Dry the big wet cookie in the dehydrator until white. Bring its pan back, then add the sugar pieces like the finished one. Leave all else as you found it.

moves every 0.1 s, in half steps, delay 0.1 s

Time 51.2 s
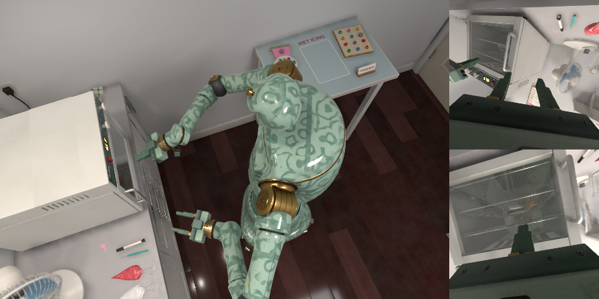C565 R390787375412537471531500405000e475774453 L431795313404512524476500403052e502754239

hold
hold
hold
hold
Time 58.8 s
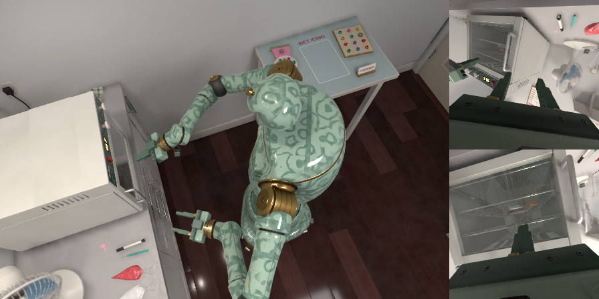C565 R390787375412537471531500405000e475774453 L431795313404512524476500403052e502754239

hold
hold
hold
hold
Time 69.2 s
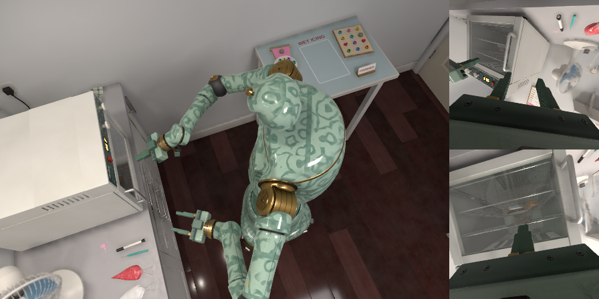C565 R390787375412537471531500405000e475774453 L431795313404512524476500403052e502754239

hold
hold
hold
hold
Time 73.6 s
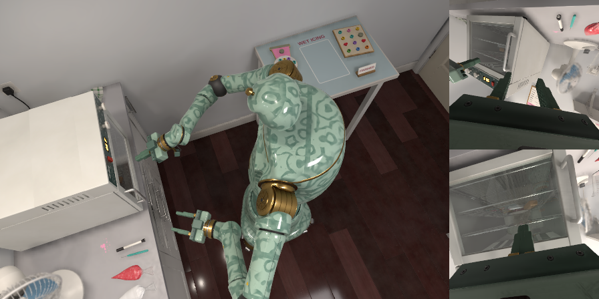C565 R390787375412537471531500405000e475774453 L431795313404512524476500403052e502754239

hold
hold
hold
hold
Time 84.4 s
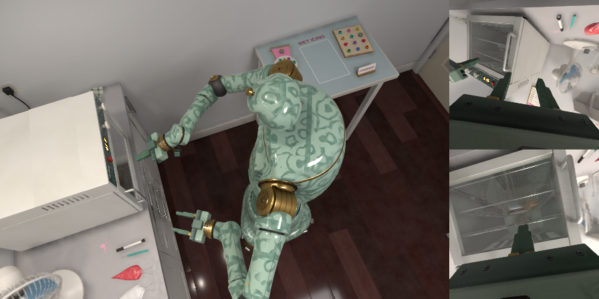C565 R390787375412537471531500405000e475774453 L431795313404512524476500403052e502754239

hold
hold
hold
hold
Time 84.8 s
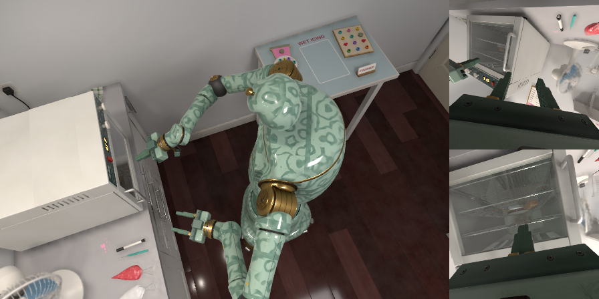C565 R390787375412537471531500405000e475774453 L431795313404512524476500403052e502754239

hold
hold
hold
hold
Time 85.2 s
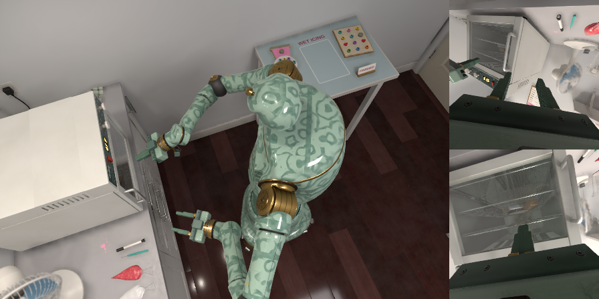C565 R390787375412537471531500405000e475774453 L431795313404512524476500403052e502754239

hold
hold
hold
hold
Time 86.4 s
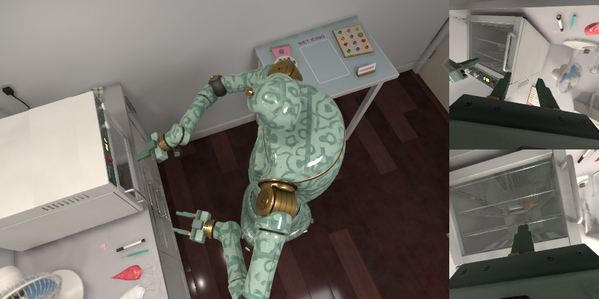C565 R390787375412537471531500405000e475774453 L431795313404512524476500403052e502754239

hold
hold
hold
hold
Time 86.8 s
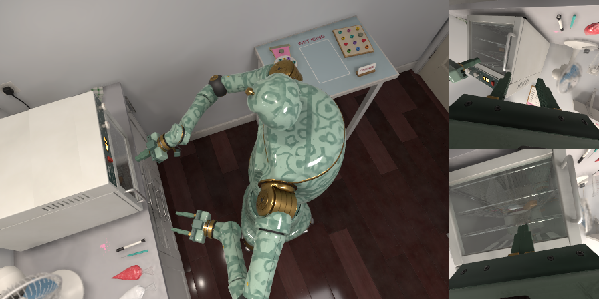C565 R390787375412537471531500405000e475774453 L431795313404512524476500403052e502754239

hold
hold
hold
hold
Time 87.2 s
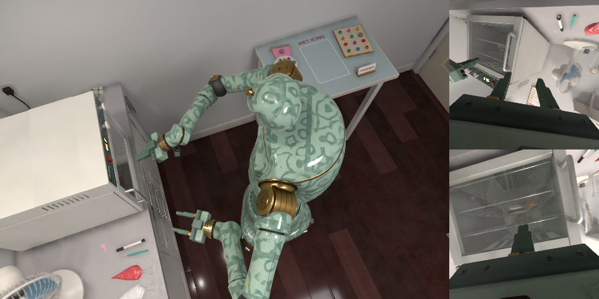C565 R390787375412537471531500405000e475774453 L431795313404512524476500403052e502754239

hold
hold
hold
hold
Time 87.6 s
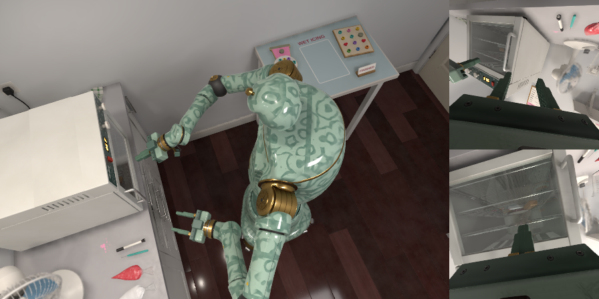C565 R390787375412537471531500405000e475774453 L431795313404512524476500403052e502754239

hold
hold
hold
hold
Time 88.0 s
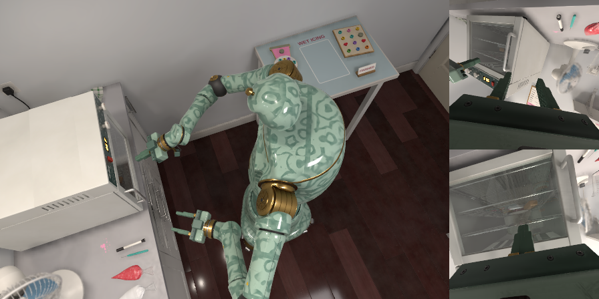C565 R390787375412537471531500405000e475774453 L431795313404512524476500403052e502754239

hold
hold
hold
hold
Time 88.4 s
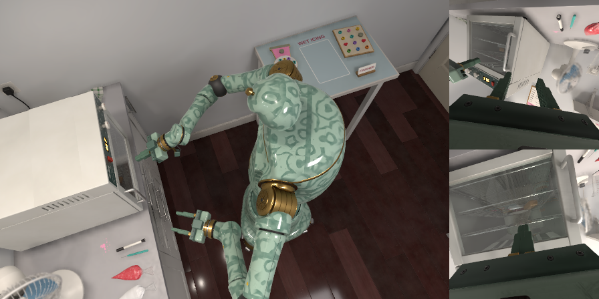C565 R390787375412537471531500405000e475774453 L431795313404512524476500403052e502754239

hold
hold
hold
hold
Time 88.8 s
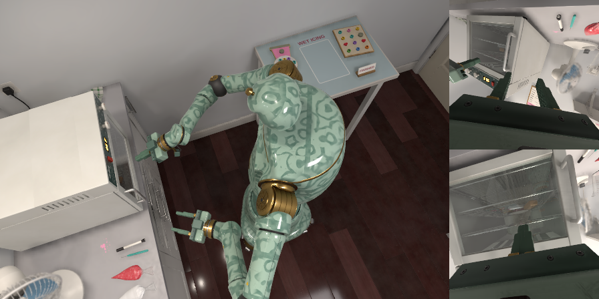C565 R390787375412537471531500405000e475774453 L431795313404512524476500403052e502754239

hold
hold
hold
hold
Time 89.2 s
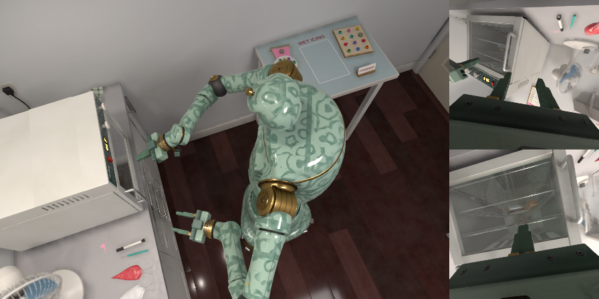C565 R390787375412537471531500405000e475774453 L431795313404512524476500403052e502754239

hold
hold
hold
hold
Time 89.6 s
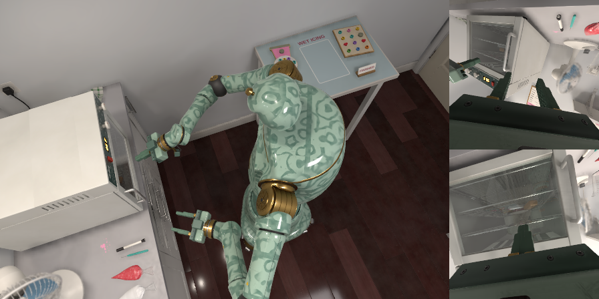C565 R390787375412537471531500405000e475774453 L431795313404512524476500403052e502754239

hold
hold
hold
hold
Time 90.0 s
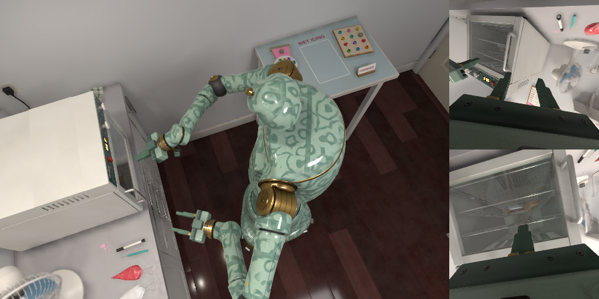C565 R390787375412537471531500405000e475774453 L431795313404512524476500403052e502754239

hold
hold
hold
hold
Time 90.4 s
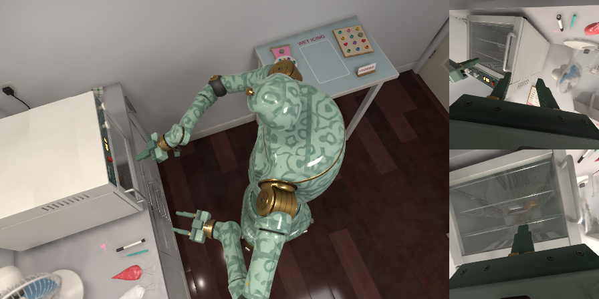C565 R390787375412537471531500405000e475774453 L431795313404512524476500403052e502754239

hold
hold
hold
hold
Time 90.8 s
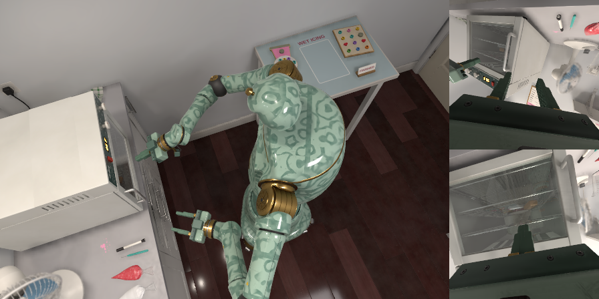C565 R390787375412537471531500405000e475774453 L431795313404512524476500403052e502754239

hold
hold
hold
hold
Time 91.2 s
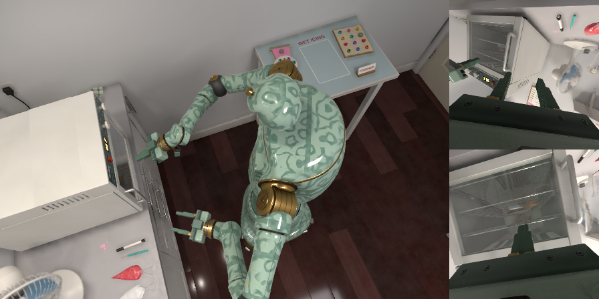C565 R390787375412537471531500405000e475774453 L431795313404512524476500403052e502754239

hold
hold
hold
hold
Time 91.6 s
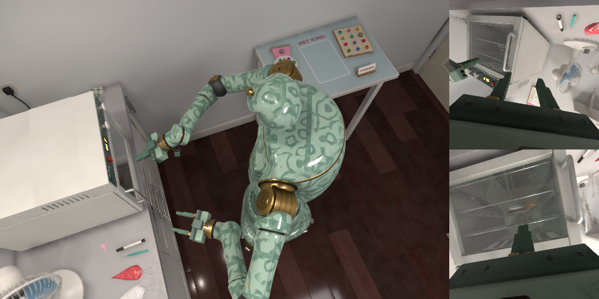C565 R390787375412537471531500405000e475774453 L431795313404512524476500403052e502754239

hold
hold
hold
hold
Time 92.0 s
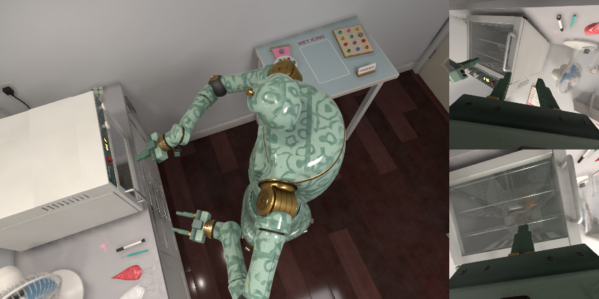C565 R390787375412537471531500405000e475774453 L431795313404512524476500403052e502754239

hold
hold
hold
hold
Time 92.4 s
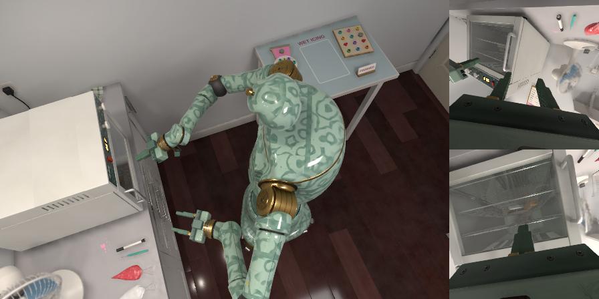C565 R390787375412537471531500405000e475774453 L431795313404512524476500403052e502754239

hold
hold
hold
hold
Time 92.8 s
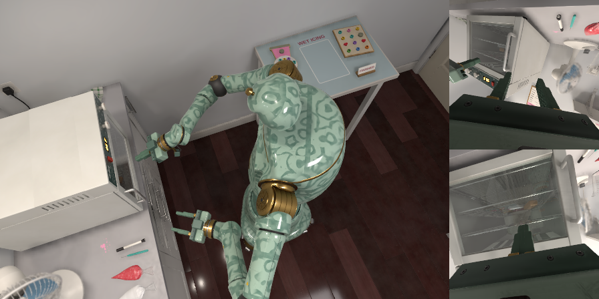C565 R390787375412537471531500405000e475774453 L431795313404512524476500403052e502754239

hold
hold
hold
hold
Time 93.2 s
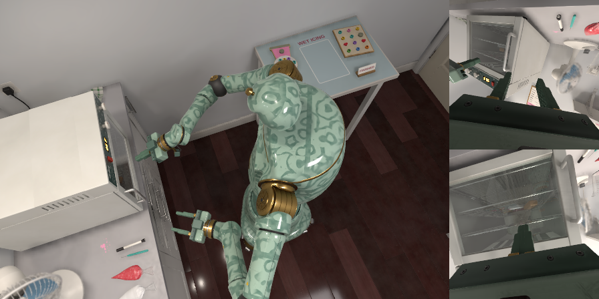C565 R390787375412537471531500405000e475774453 L431795313404512524476500403052e502754239

hold
hold
hold
hold
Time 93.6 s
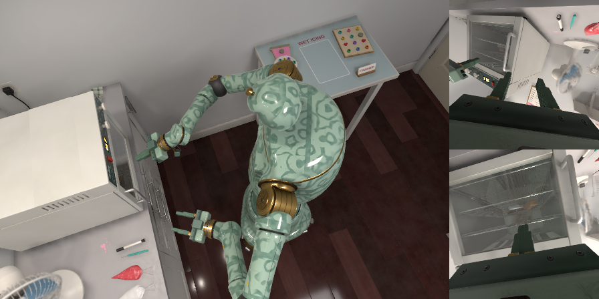C565 R390787375412537471531500405000e475774453 L431795313404512524476500403052e502754239

hold
hold
hold
hold
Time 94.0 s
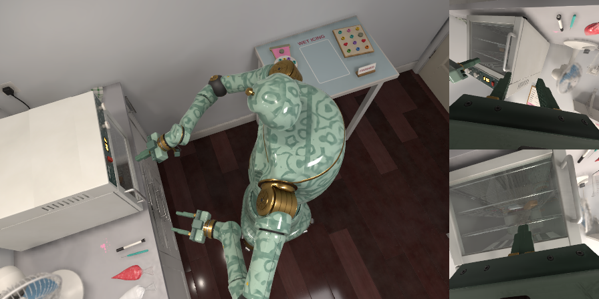C565 R390787375412537471531500405000e475774453 L431795313404512524476500403052e502754239

hold
hold
hold
hold
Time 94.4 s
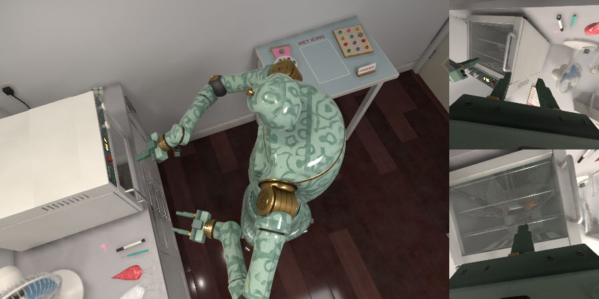C565 R390787375412537471531500405000e475774453 L431795313404512524476500403052e502754239

hold
hold
hold
hold
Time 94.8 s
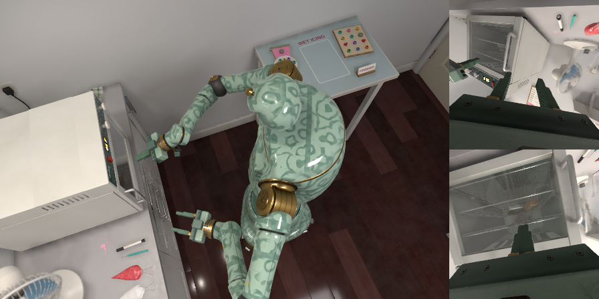C565 R390787375412537471531500405000e475774453 L431795313404512524476500403052e502754239

hold
hold
hold
hold
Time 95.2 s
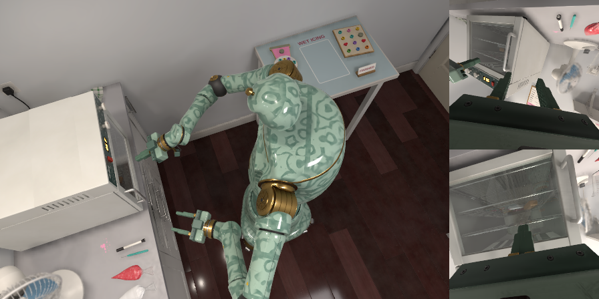C565 R390787375412537471531500405000e475774453 L431795313404512524476500403052e502754239

hold
hold
hold
hold
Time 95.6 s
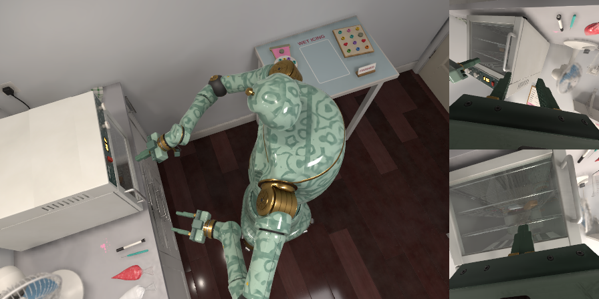C565 R390787375412537471531500405000e475774453 L431795313404512524476500403052e502754239

hold
hold
hold
hold
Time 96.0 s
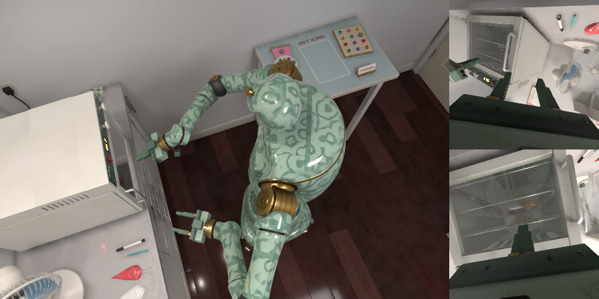C565 R390787375412537471531500405000e475774453 L431795313404512524476500403052e502754239

hold
hold
hold
hold
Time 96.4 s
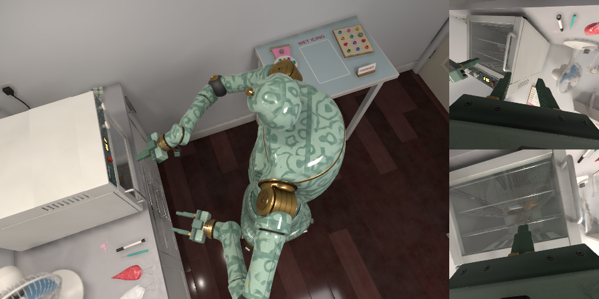C565 R390787375412537471531500405000e475774453 L431795313404512524476500403052e502754239

hold
hold
hold
hold
